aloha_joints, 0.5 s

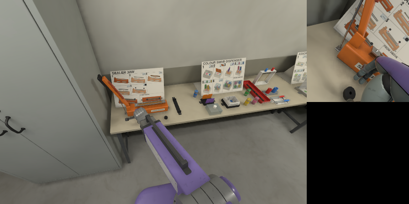R joints -17 74 36 -17 -39 27, 635 163 41, 0 0 -100, 100 0 0, 41, tips 15 19 122, 23 75 123, 6 76 123, -9 31 78, -18 33 70. Torso joints 688. Base. Head -10 47. Camera 34 158 867, 67 -12 -73, -17 -98 0
[-0.301, 1.283, 0.036, -0.288, -0.675, 0.469, 0.44, 0.015, 0.019, 0.122, 0.023, 0.075, 0.123, 0.006, 0.076, 0.123, -0.009, 0.031, 0.078, -0.018, 0.033, 0.070, 0.688, 0.000, 0.000, 0.000, -0.175, 0.822]

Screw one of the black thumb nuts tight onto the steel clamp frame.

[-0.300, 1.245, 0.041, -0.302, -0.638, 0.485, 0.45, 0.015, 0.019, 0.122, 0.023, 0.076, 0.123, 0.007, 0.076, 0.122, -0.009, 0.032, 0.078, -0.018, 0.033, 0.071, 0.688, 0.000, 0.000, 0.000, -0.174, 0.822]
